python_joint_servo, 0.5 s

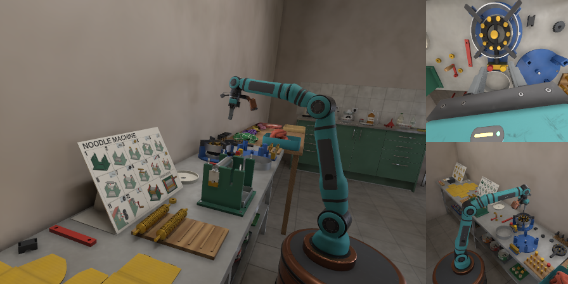R joints 23 11 74 7 92 150, 731 -256 280, 8 9 -99, 13 -99 -8, 46. Base. Camera 363 1311 455, 28 -94 -21, -95 -30 8
arm.servo_j([0.402, 0.199, 1.288, 0.119, 1.610, 2.617])
arm.gripper.move(0.046)
base.move(0.000, 0.000, 0.000)

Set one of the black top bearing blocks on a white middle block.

arm.servo_j([0.486, 0.400, 1.201, 0.122, 1.497, 2.694])
